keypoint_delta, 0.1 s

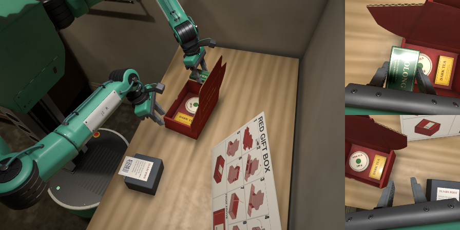R -100 698 514, 43 90 -2, -3 -1 -100, 35. L 66 759 780, 30 94 -15, -45 0 -89, 57. Base. Camera 905, -7 80 60, 100 8 0

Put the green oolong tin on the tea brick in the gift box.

R512498475483497532516499536 L470508445504500508495501491 B500500500
